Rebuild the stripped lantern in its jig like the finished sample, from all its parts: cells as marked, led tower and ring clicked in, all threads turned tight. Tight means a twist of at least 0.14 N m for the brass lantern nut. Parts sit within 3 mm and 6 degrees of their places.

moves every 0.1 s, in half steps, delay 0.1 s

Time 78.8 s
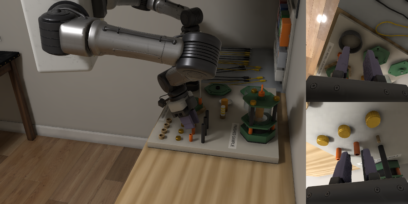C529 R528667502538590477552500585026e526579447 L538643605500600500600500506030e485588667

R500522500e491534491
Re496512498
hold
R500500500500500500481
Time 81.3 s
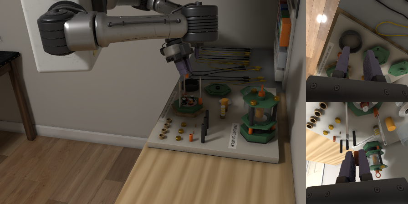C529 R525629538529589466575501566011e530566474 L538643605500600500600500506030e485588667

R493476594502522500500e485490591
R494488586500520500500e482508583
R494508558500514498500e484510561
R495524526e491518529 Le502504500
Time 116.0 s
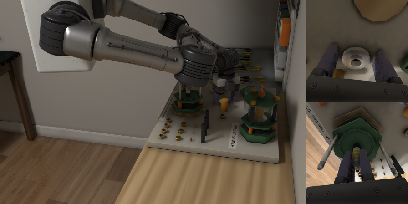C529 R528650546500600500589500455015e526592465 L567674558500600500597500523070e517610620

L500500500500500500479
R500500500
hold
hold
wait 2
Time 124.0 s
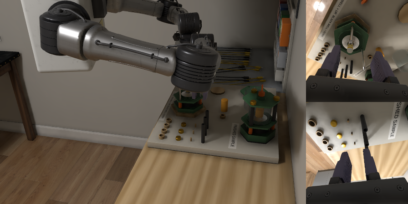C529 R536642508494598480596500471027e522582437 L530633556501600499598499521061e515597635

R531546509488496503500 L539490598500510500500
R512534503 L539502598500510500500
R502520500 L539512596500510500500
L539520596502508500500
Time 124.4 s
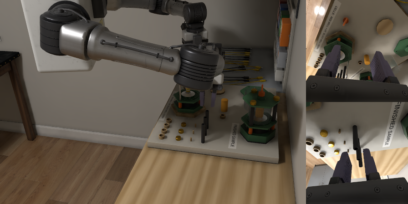C529 R542651510492596472596500474027e524586446 L539631577501600499599500514061e506591650

L539530594502508500500
L536536586500508500500
L526536565500506500500
L516530540
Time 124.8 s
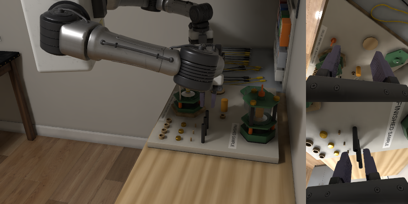C529 R542651510493596472596500474027e524586447 L547637596500600499600500508061e496589659

L506518517e495494506
Le500494502
hold
hold
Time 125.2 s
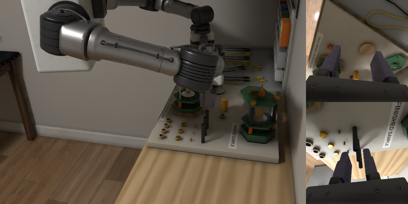C529 R542651510493596472596500474027e524586446 L548640600500600500600500508061e494588661

R498518500498500500500
R498534502 L500500500
R498540502e499516510
R500536500
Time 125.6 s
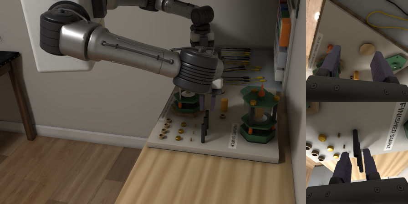C529 R541656510492596471596500474027e524588447 L548640599500600500600500508061e494588661

R502522500
R500508500
hold
R500500500500500502481
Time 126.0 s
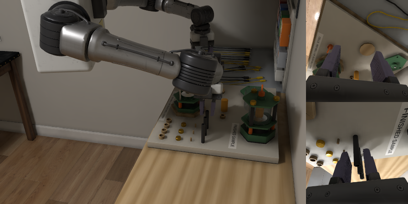C529 R542660510493596471596499474027e524590449 L548640599500600500600500508061e494589661

hold
R500500500500500500500
hold
hold
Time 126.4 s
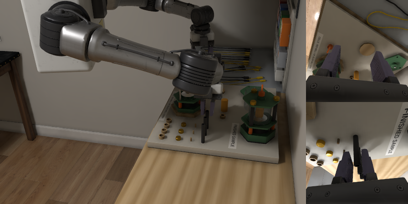C529 R542660510492595471596500474016e524590449 L548640599500600500600500508061e494589661

hold
hold
R500500500500500500496
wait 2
R500478502
R498454504
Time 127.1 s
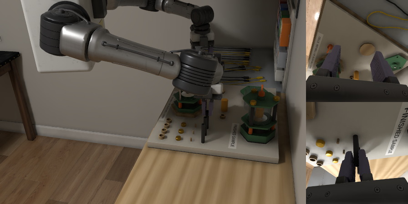C529 R542660510492595471596500474011e524590448 L548640599500600500600500508061e494589661

R494438520
R486432539
R478430560
R475428570e517464554
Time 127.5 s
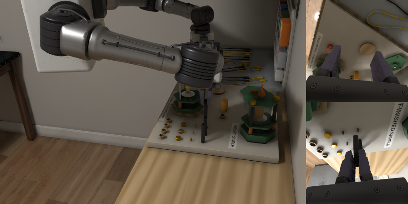C529 R540648514492596471596500474011e525585450 L548640599500600500600500508061e494589661

R475430576
R474432578
R472434580e511444571
R470436579e508436579
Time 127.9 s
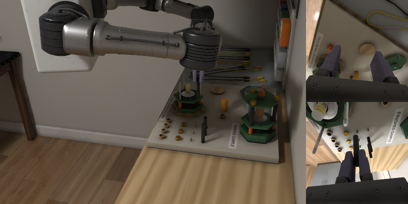C529 R535633530492595471596500474011e528578463 L548640599500600500600500508061e494589661

R472436582e502446581
R470442581e496446580 Le500498500
R472448580e492450582
R475460574e489468573 Le500498500
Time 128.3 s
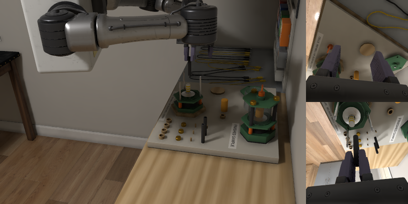C529 R528620547492595471596500474011e529565479 L548640599500600500600500508061e494588661

R481490550
R490514523
R497514506
hold
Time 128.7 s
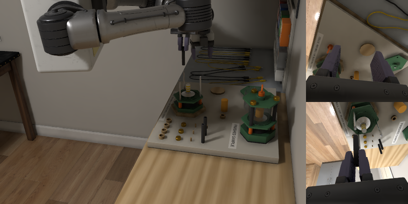C529 R524616558492595471596500474011e527562490 L548640599500600500600500508061e494588661

hold
hold
hold
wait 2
R502514500
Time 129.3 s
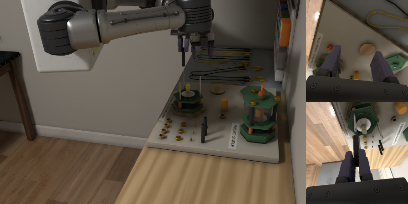C529 R525617558492595471596500474011e527563490 L548640599500600500600500508061e494588661

R502528500
R500530500
R500524500
R500520500
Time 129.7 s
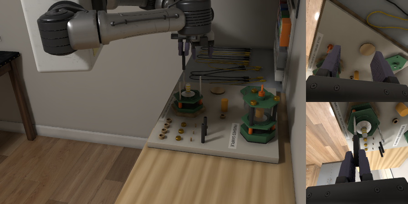C529 R525622558492595471596500474011e527565491 L548640599500600500600500508061e494588661

R500518500
R500512500
hold
hold
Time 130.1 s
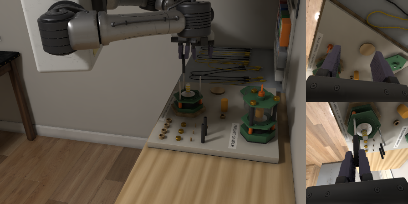C529 R525624558492595471596500474011e527567491 L548640599500600500600500508061e494588661

R498506498
R498504498
R500502498
hold
R502502498
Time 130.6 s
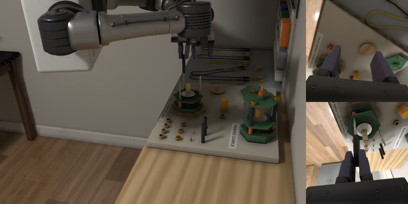C529 R525624558492595471596500474011e527567491 L548640599500600500600500508061e494588661

R502502500
hold
R498502502
hold
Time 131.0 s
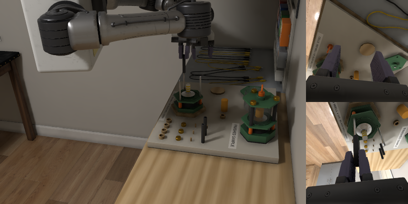C529 R525624558492595471596500474011e527567491 L548640599500600500600500508061e494588661

R496504500
R498504498
R500504498
hold
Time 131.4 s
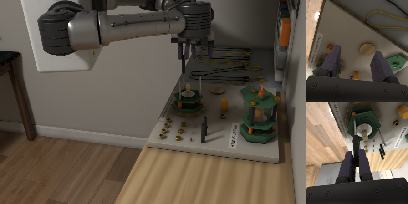C529 R525625558493596471596500474011e527568491 L548640599500600500600500508061e494588661

hold
hold
R500524500
R500552500
R500572500
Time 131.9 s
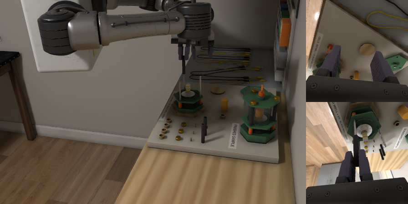C529 R525627558492596471596500474011e527569491 L548640599500600500600500508061e494588661

R500576500e495538510
R500562500
R500542500500500500510
R500520500500500500509
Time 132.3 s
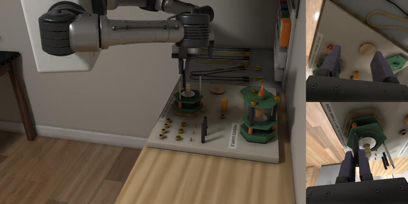C529 R525642558492595471596500474011e526577492 L548640599500600500600500508061e494589661

hold
R500500500
hold
hold
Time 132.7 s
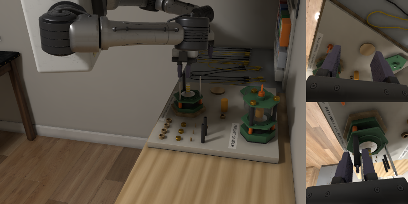C529 R525644558492595471596500474020e526578493 L548640599500600500600500508061e494588661

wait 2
R500474500
R500450498
R505438490
R506444475500500500506
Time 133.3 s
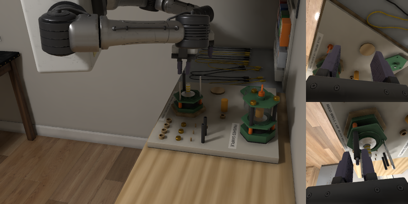C529 R525639558492595471596500474020e527576492 L548640599500600500600500508061e494588661

R514464441
R521488408e514478413
R525504390 Le500500500
R525512388
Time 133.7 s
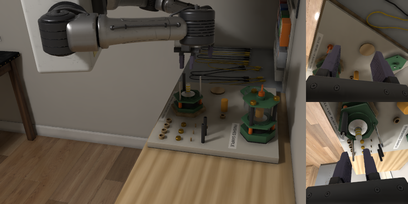C529 R528631546493596471597500474026e529570480 L548640600500600500600500508061e494589661

R527518390
R525526390
R525528392
R524534396
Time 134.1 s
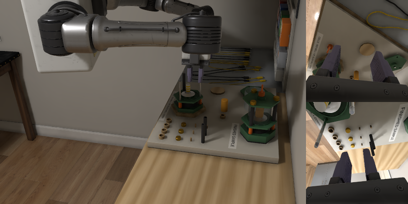C529 R533635523492596471596500474026e529569457 L548640599500600500600500508061e494588661

R524546402
R518558415
R511558445
R506548476
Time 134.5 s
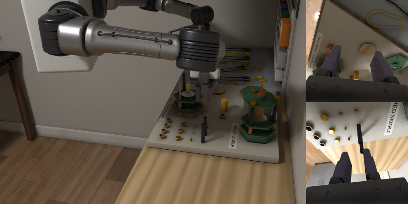C529 R538644502492595471596500474026e524573440 L548640599500600500600500508061e494588661

R502528496
hold
hold
R500500500
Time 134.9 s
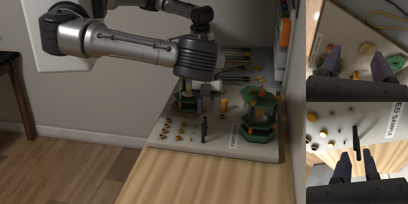C529 R538651499492595471596500474026e523577438 L548640599500600500600500508061e494588661

R500504500
R500518500
R500532502
R500538502e501516510
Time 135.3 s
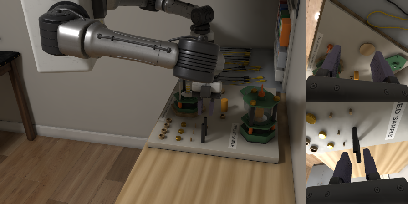C529 R538653499492595471596500474026e523578439 L548640599500600500600500508061e494588661

R500536500
R500522500
hold
hold
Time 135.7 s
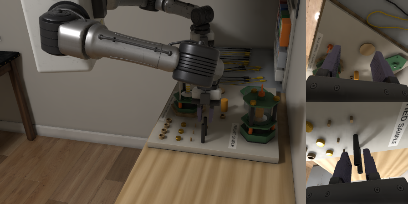C529 R538659499492595471597500474026e523581440 L548640599500600500600500508061e494588661

R500500500500500500481
hold
R500500500
hold
hold
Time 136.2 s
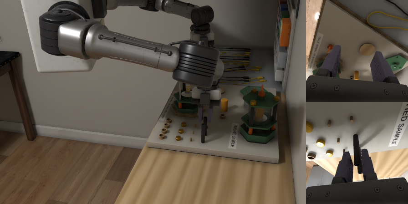C529 R538659499492595471597500474016e523581440 L548640599500600500600500508061e494588661

hold
hold
R500500500500500500496
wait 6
R500480500
R500458502
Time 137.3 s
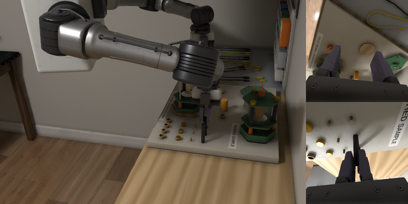C529 R538659499492595471597500474011e523581440 L548640599500600500600500508061e494588661

R502440516
R501434534
R501428554
R502428564e517464550
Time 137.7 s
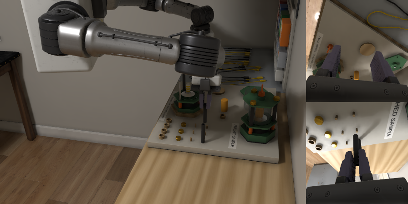C529 R538646504492595471596500474011e524576441 L548640599500600500600500508061e494588661

R503428571e517462556
R503430573e515460558
R501432574
R501434576
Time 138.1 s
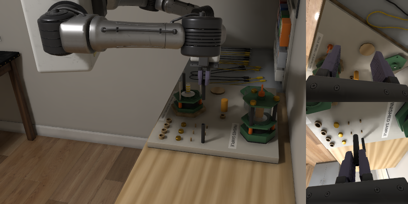C529 R539631519492595471597500474011e528568453 L548641599500600500600500508061e494588661

R500436578
R502438579
R503446575
R502460566
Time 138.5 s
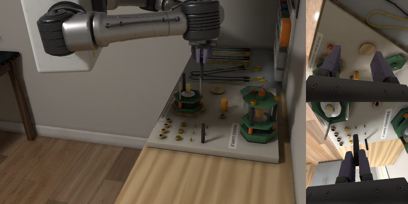C529 R539617535492595471596500474011e529561467 L548640599500600500600500508061e494588661

R500490544
R500514520
R500518504
R500508500
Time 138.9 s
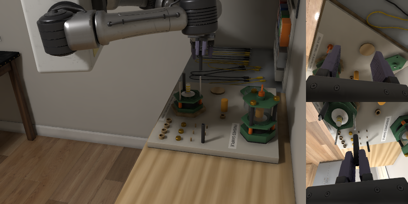C529 R540616543492595471596500474011e529561477 L548640599500600500600500508061e494588661

hold
hold
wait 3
R500516500
R500530500e500508502
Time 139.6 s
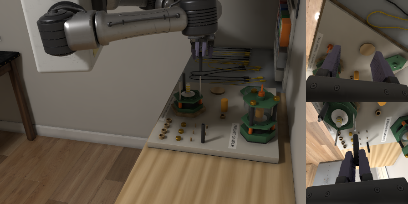C529 R540617543492595471597500474011e529561477 L548640599500600500600500508061e494588661

R498530500
R500522500
R500520500
R500520500
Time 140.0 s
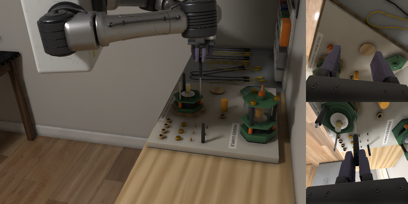C529 R540623543492595471597500474011e529563477 L548640599500600500600500508061e494589661

hold
R500504500
hold
hold
R500526500
